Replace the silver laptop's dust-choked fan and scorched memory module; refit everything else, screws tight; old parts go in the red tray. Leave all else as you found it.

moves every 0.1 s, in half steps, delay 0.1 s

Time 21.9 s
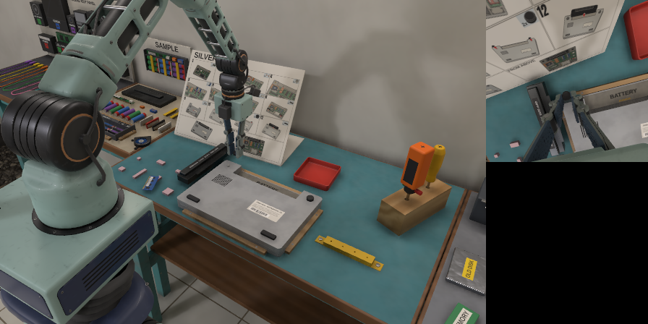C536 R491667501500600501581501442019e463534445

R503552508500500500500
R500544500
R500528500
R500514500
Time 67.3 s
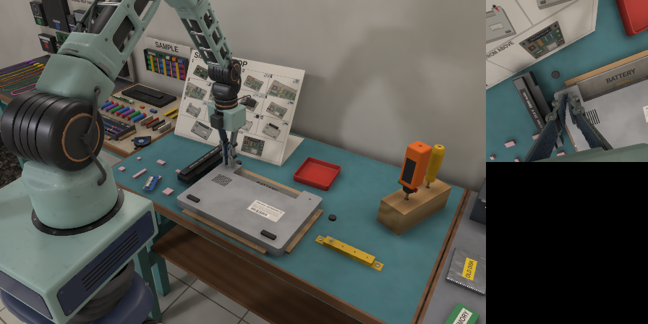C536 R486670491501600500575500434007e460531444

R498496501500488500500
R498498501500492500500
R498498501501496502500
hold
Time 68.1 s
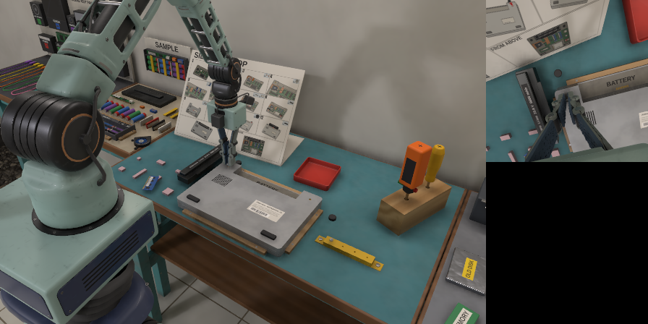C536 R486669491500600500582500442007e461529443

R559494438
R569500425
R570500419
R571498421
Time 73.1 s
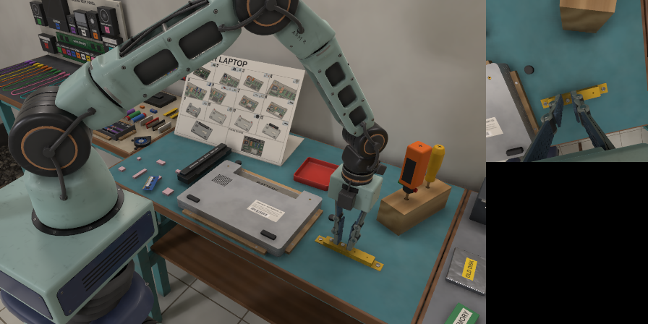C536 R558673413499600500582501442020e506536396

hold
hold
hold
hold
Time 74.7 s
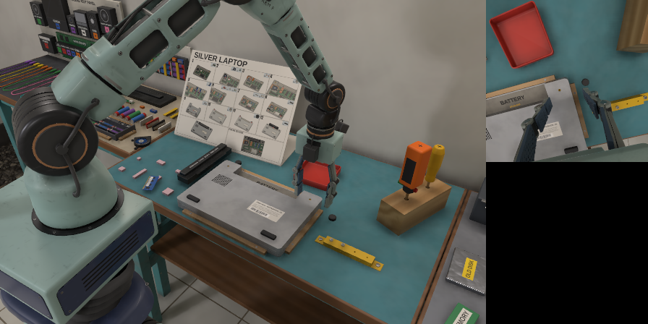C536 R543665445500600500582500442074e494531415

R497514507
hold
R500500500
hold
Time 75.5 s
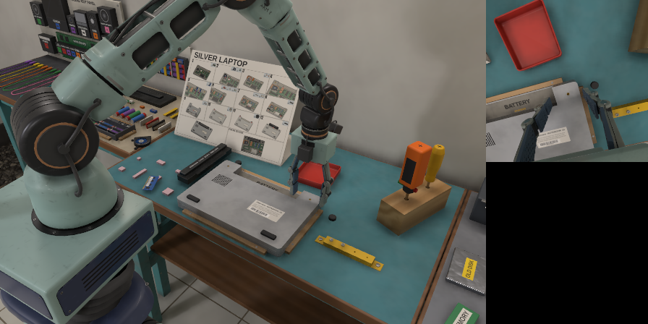C536 R540669450500600500582500442074e494533418

R502516499
R500508500
hold
hold
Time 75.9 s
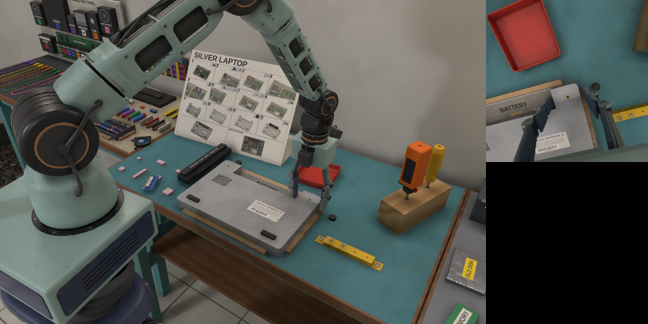C536 R541672450500600500582500442074e495536418

R500500500500500500460
R500500500500500500460
R500500500500500500460
R499500498500500500460
R499500498500500500490
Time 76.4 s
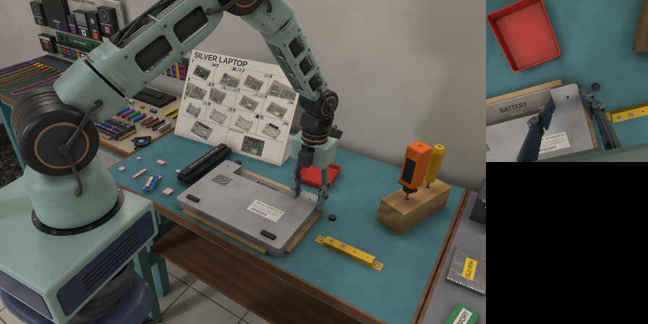C536 R541672450500600500582500442059e495536418

R500500500500500500490
R500500500500500500490
hold
hold
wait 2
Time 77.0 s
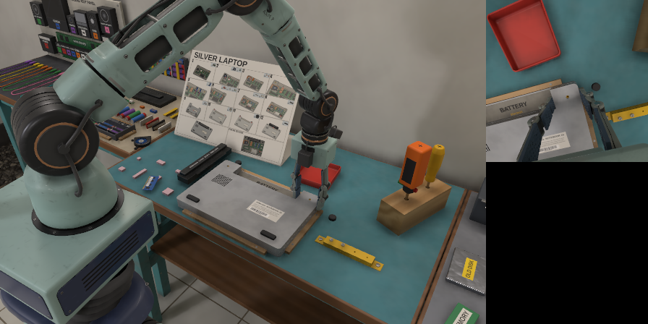C536 R541672450500600500581500442058e495536418

R500488500
R500474500
R504460499501498502500
R510458500500494503500
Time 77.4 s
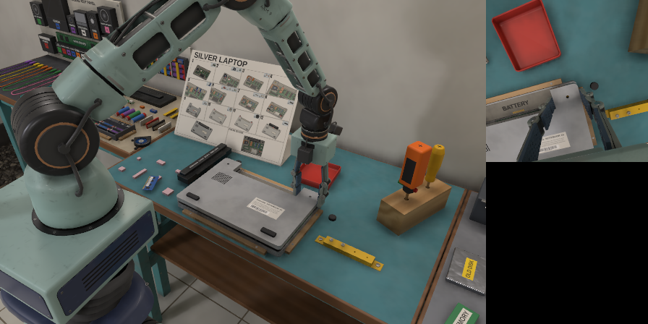C536 R541669450501600500582499442058e494534418

R522468496500486503500
R533480494500474500500
R541486492502468499500
R544488493502466499500
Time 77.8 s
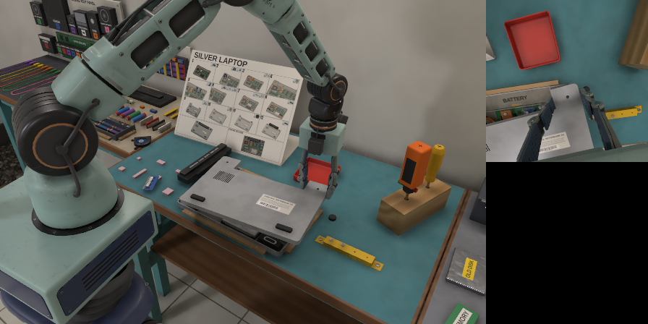C536 R546662449501600500589499455058e494531415

R543492491502464499500
R541494488502464499500
R537494486502464499500
R532496487502466499500
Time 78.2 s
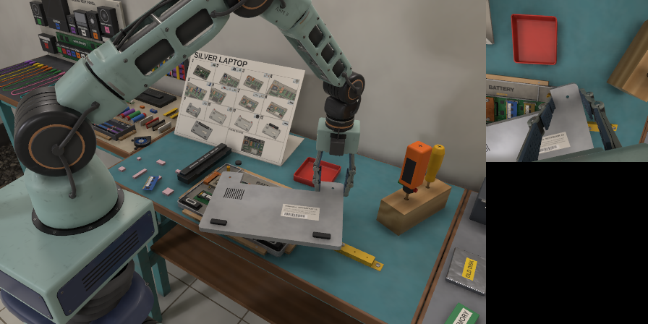C536 R556661447503600502598497482058e499534409

R528498484499466498500
R527498483499464498500
R523498481500464497500
R522498479502464499500
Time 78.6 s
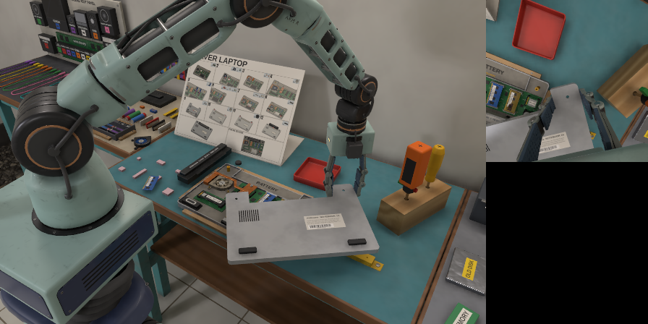C536 R562660443504600503599495509058e502536404

R517498475500464500500
R516498471499464498500
R513500471499466498500
R511500467499466498500
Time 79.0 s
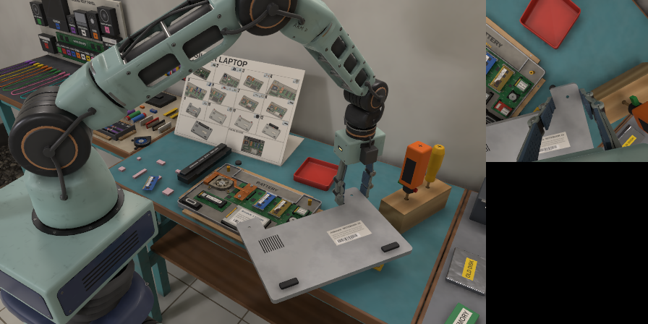C536 R566660439505600504594493534058e505536397

R509502464499464498500
R507504463499464498500
R507508458499464498500
R504512455499464498500
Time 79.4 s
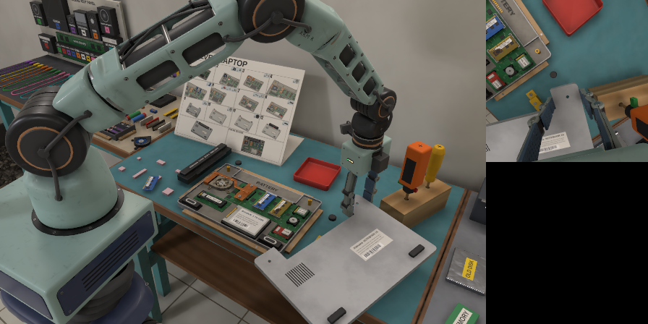C536 R568661431506600506581491558058e507536390

R503514456499468498500
R502514459499470498500
R503510470499480498500
R501506482497488500500
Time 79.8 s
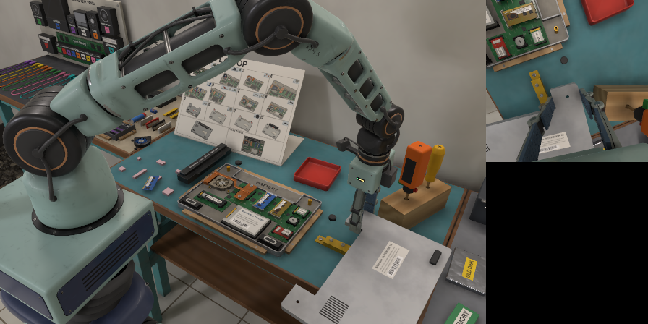C536 R569664421506599508561490578058e509538380

R499502491497494500500
hold
hold
hold
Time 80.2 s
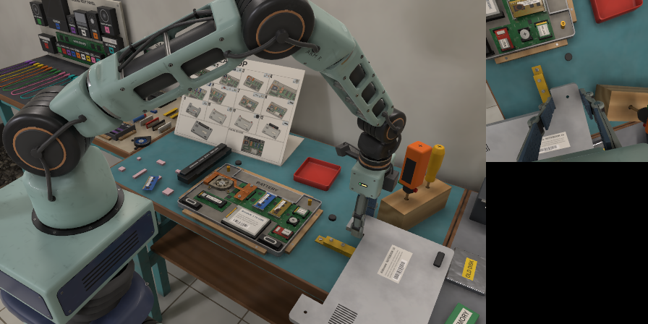C536 R569665419506599509558489581058e509538378

hold
R500508500498498501500
R500518500
R500524500499498498500
R500524500
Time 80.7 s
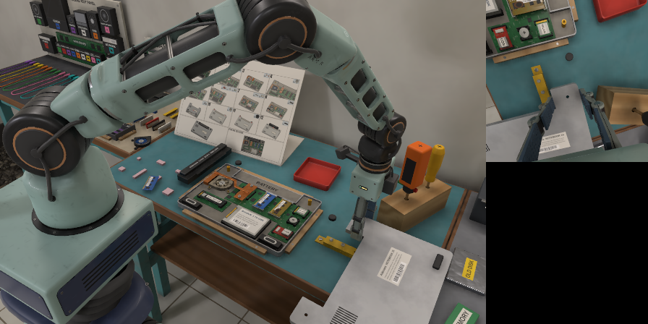C536 R569668419505599509557490581058e510540378

R500518500
R500514500
hold
hold
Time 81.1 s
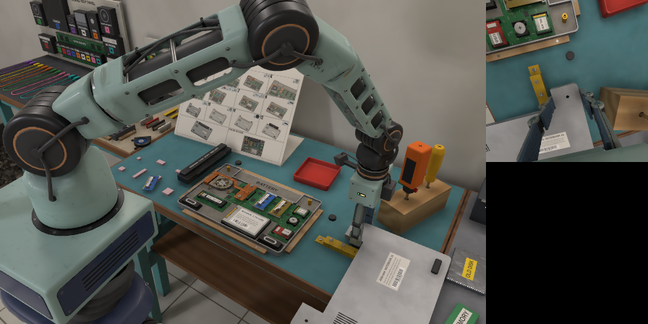C536 R569671419506599508557490582058e511542379

hold
R500502500500500500516
hold
R500502500500500500500
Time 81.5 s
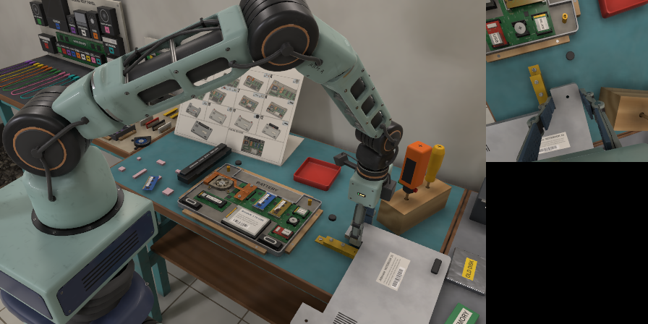C536 R569671419506599509557489582059e511542379

hold
hold
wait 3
R502480499
R502462499
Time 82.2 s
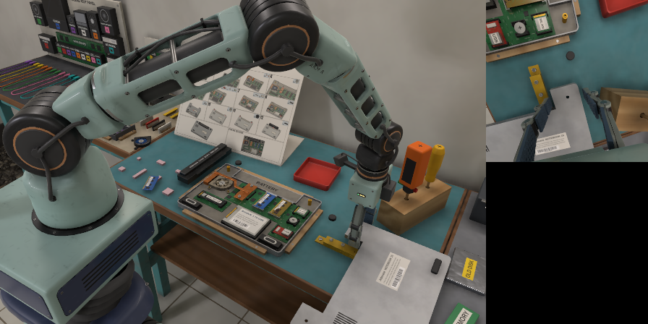C536 R569672419506599509557489582074e511543379

R503458500503506500500
R502466503504512502500
R505468504504522502500
R506470505507532503500
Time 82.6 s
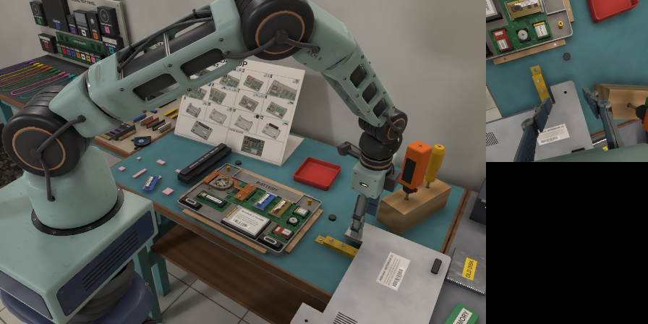C536 R570664419506599510560488579074e509538377

R509472506507536503500
R510472503507536503500
R509470506507536503500
R508472504508536504500
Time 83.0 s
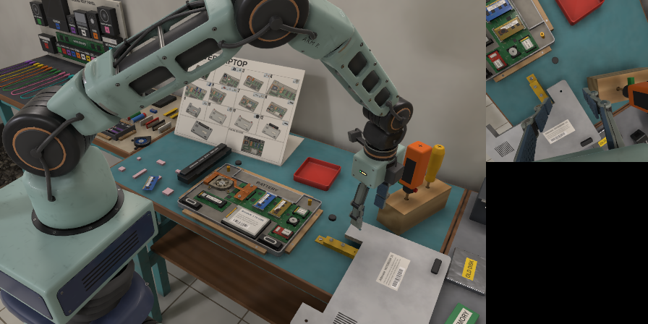C536 R571657420508599513579486560074e507533378

R509472506510536503500
R511472505508536501500
R509472506507534503500
R511472505507536503500
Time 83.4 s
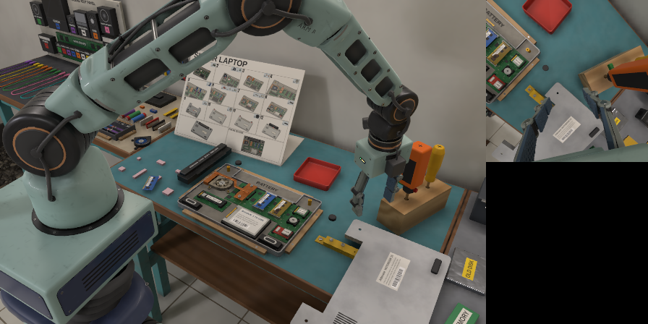C536 R573651421510598517592484535074e505530378

R511472505507536503500
R509472506508536501500
R511470505508536501500
R510470503507536503500
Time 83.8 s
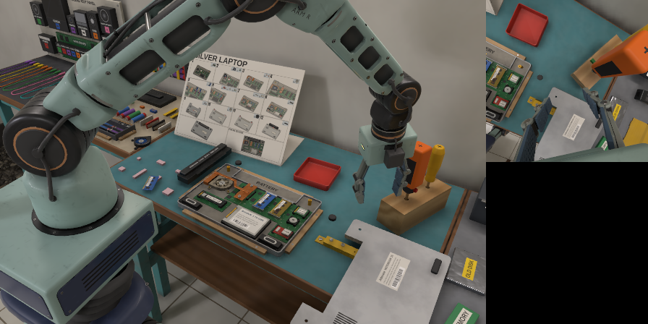C536 R575645423513597519598485508074e502526379

R509470506508536504500
R509474506508536504500
R511472505508536501500
R511470505508536501500
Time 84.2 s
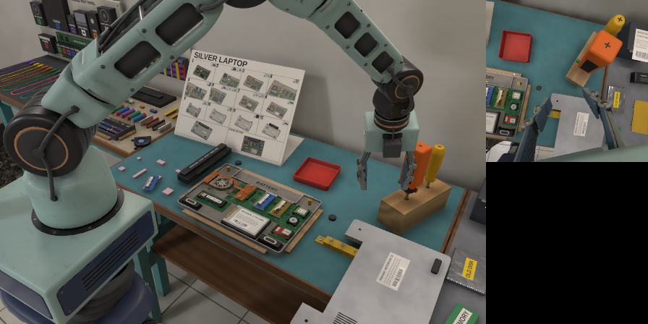C536 R577639424516596521598487484074e499522381

R508472504507534503500
R510472503507536503500
R509472506507536503500
R509472506507536503500
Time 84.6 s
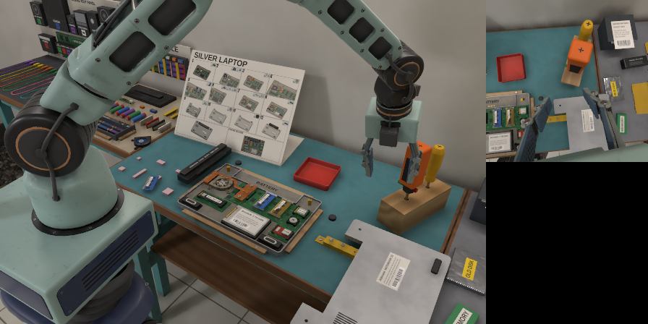C536 R579632425521595521588491453074e496519384

R510474507508536501500
R512476506508536501500
R512476506507534503500
R513478508507532503500
